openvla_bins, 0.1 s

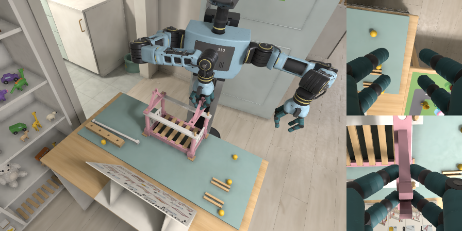R 123 -50 933, -2 70 72, 86 38 -34, 5, tips 19 -10 129, 19 11 130, -19 11 130, -19 -10 130. L 461 35 868, -5 67 74, 91 33 -23, 34, tips 18 25 131, 19 -25 131, -19 -25 131, -19 25 131. Base. Camera 961, 5 -67 -74

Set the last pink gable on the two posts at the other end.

132 134 130 128 128 128 0 128 128 128 128 128 128 128 128 128 128 128 128 128 128 128 128 128 128 77 128 128 128 128 128 128 128 128 128 128 128 128 128 128 128
